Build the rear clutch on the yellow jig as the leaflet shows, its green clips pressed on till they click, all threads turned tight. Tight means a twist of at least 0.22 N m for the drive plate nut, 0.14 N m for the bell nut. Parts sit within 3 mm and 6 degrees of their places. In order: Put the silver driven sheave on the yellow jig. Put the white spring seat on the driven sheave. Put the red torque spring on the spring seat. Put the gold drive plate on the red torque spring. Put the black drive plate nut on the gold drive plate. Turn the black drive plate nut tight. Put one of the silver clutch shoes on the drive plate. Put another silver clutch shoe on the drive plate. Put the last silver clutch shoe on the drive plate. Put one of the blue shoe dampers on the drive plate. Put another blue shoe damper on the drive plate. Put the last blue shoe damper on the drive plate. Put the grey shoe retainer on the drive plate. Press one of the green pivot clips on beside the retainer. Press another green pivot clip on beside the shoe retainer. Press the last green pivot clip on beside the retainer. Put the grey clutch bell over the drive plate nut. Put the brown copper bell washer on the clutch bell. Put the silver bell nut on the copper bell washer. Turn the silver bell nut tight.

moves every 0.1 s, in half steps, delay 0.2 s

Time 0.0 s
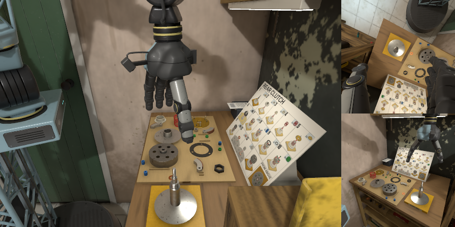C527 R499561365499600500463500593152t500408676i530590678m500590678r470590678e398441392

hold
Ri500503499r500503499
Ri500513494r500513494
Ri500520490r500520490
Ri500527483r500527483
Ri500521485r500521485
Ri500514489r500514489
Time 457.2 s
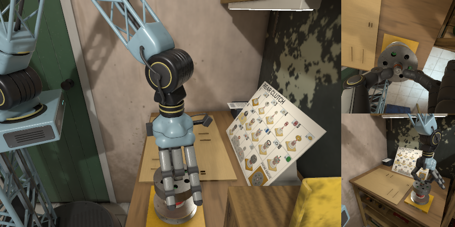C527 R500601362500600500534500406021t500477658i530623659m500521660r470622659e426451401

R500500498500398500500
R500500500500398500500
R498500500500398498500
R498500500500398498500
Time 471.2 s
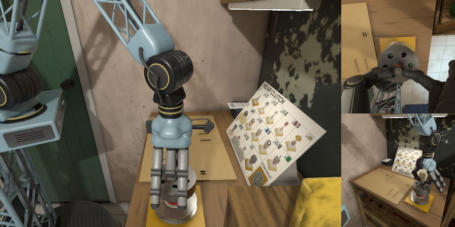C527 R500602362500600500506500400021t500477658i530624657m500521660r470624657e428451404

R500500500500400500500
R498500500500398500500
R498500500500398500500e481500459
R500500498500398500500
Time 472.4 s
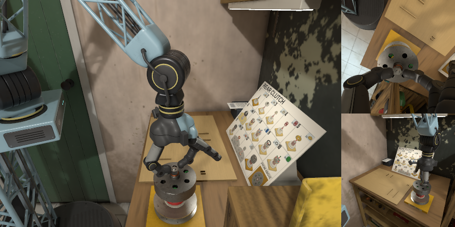C527 R500602362500600500579500561021t500477658i530624657m500521660r470624657e418452382

R500500500500398500500
R500500500498400500500
R500500500498400500500
R500500502500406500500t500504500m500497500
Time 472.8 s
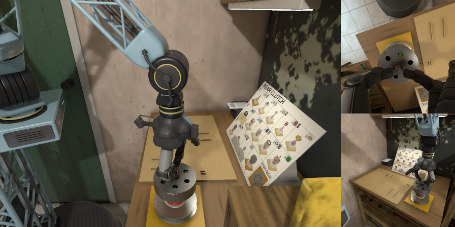C527 R500602362500600500519500598021t500477658i530624657m500521660r470624657e415454374

R498500500500420500500t500505500m500495500
R500500500500446500500
R500500502t500504500m500495500
R500502500500512500500t500503500m500495500
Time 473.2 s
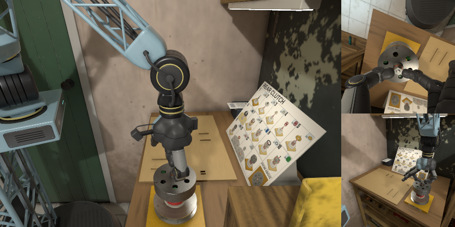C527 R500602362500600500464500593013t500481658i530624657m500517660r470624657e413456368

R500502500502544500500t500499500m500499500
R500502500502572500500t500505496i500497503m500491495r500497503
R500502500500592500500t500510493i500493506m500482489r500493506e514490534
R500502500500604500500t500514491i500493506m500477485r500493506
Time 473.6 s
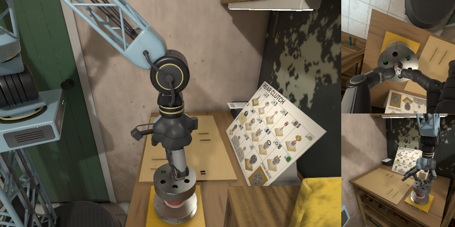C527 R500602362500600501487499599012t500481658i530624658m500516660r470624657e414455371

R500500500500606500500i500492506m500477486r500492506
R500500500500606500500t500515491i500492506m500476485r500492506
R500500500500604500500i500492506r500492506
R500500500502604500500i500492505r500492505
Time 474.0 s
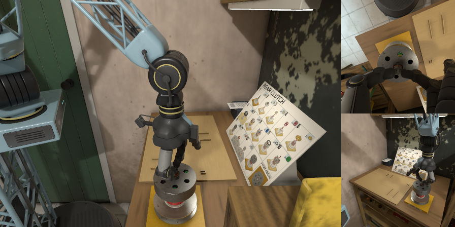C527 R500602362500600500565500576011t500481658i530613666m500516660r470613666e417453379

R500502500502604500500i500492505m500476485r500492505
R500502500500604500500i500492505r500492505
R500500500500604500500i500492505r500492504
R500502502500604500500
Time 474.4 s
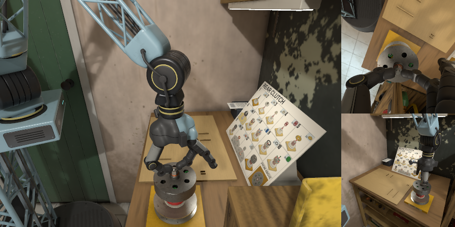C527 R500602362500600500597500522011t500481658i530605672m500516660r470605672e420452387

R500502502502604500500e513498530
R500502502502604500500i500499500r500495502
R500502502502604500500
R500502502500604500500
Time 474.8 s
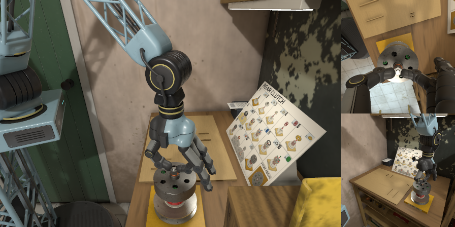C527 R500602362500600500587500451011t500481658i530599675m500516660r470598675e423451394

R500502502500604500500i500497501
R502502502500604500500
R502502502502604502500
R502502502502604502500i500498501
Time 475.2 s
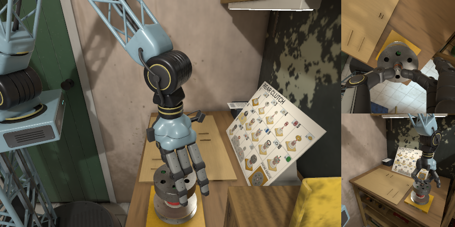C527 R499602362500600500531500405011t500481658i530597675m500516660r470595676e426451402

R502502502500604500500e516504533
R502502502500604500500
R504502501500596500500
R504502501500584500500
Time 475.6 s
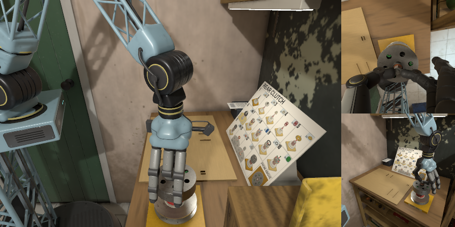C527 R499602362500600500460500409011t500481658i530595676m500516660r470595676e430452409

R504502499500568500500
R504502499500556500500
R504502499500548500500
R504502499500542500500
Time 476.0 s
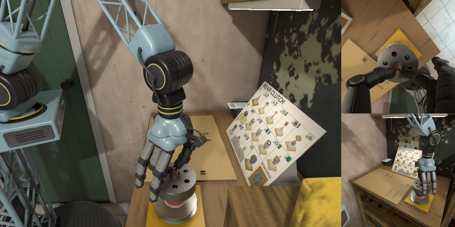C527 R499602362500600500420500440011t500482658i530595676m500516660r470595676e432453414

R504502499500538500500
R504502499500536500500
R504502499500526500500
R504502499500514500500
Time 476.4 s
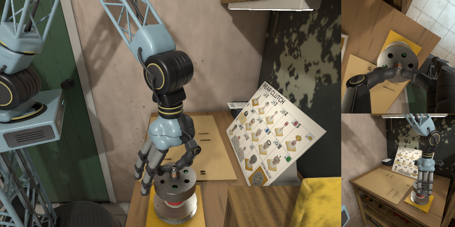C527 R499602362500600500406500465011t500482658i530595676m500516660r470595676e434454418

hold
R503502497500500500500
hold
hold
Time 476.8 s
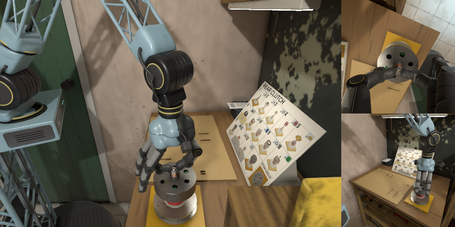C527 R499602362500600500404500471011t500482658i530595676m500516660r470595676e434454419

R504502499500512500500
R504502499500526500500
R504502499500534500500
R503502497500534500500
R503502497500522500500
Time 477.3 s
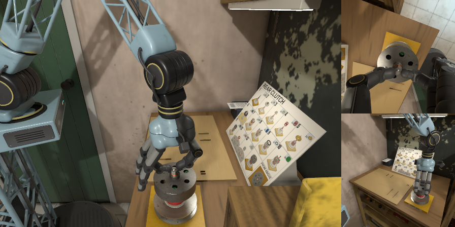C527 R499602362500600500402500482011t500482658i530595676m500516660r470595676e435455420

hold
hold
hold
hold
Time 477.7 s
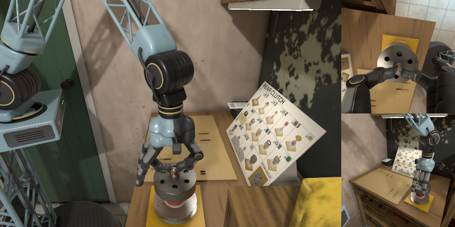C527 R499602362500600500400500494012t500482658i530595676m500516660r470595676e436455421

R500500500
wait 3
R502502500t500509495m500485492
R503502497t500502499m500497499
Rt500499500m500500501
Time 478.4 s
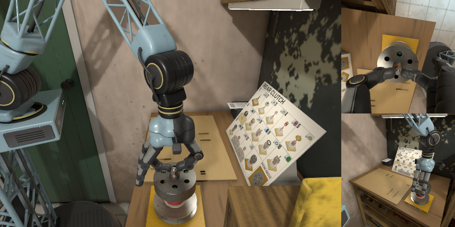C527 R499602362500600500400500494012t500481658i530595676m500516660r470595676e436455421

Rm500501500
Rt500498500
R500500500t500499500
R500488500t500496500m500502500
R498472500t500493500i500510495m500507500r500510495
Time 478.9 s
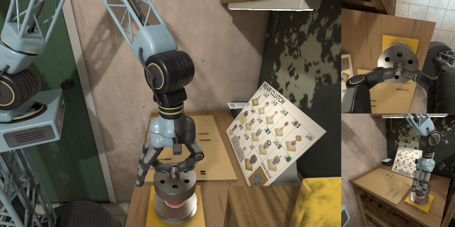C527 R500602362500600500400500494014t500481658i530595676m500518660r470595676e436455421

R497448503t500491500i500517491m500510500r500519489
R491432504500496500500t500490501i500520488m500510500r500520488
R482428510500484500500t500489502i500516489m500510500r500518488
R468438513500472502500t500489503i500512490m500511503r500511492
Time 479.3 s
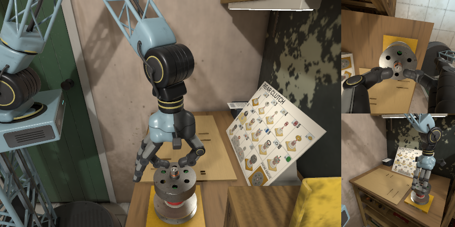C527 R499595362500600500400500494029t500474658i530607670m500525660r470608669e430451423

R457452520500464502500t500488508i500509493m500511509r500508494
R451460521500462500500t500489511i500506495m500511513
R448466524500462500500t500490512m500509512
R448468524500464500500r500501499
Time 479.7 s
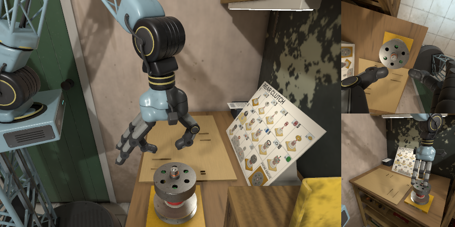C527 R493583365500600500403500475056t500460664i530623658m500539667r470623659e417444423

R455474520500470502500i500503498m500501503
R463478517500476502500t500499502
R474484510500482502500i500502498
R481490508500488502500
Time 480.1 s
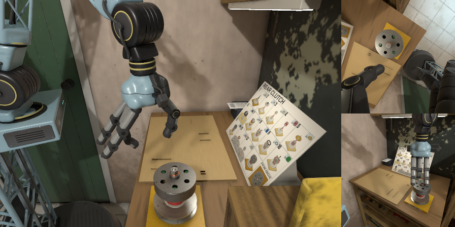C527 R483577369500600500412500453071t500452675i530623658m500546676r470624657e404438422

R489494505500492500500
R495496503
R496498501500498500500
hold
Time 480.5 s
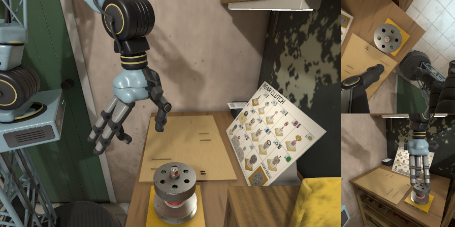C527 R479575371500600500416500445071t500451675i530625657m500545676r470624657e400437422

hold
hold
hold
hold
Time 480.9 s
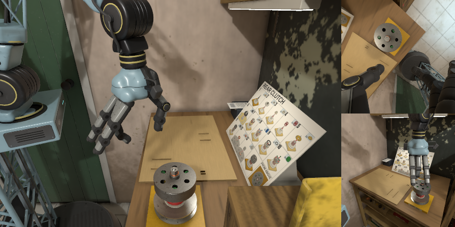C527 R479575371500600500417500445071t500451675i530625657m500545676r470624657e400437422

hold
hold
hold
hold
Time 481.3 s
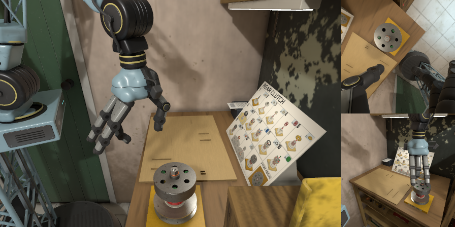C527 R479575371500600500417500445071t500451675i530625657m500545676r470624657e400437422

hold
hold
hold
hold
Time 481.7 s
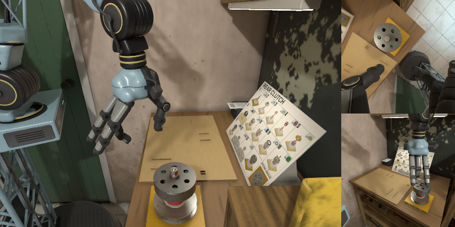C527 R479575371500600500417500445071t500451675i530625657m500545676r470624657e400437422

done
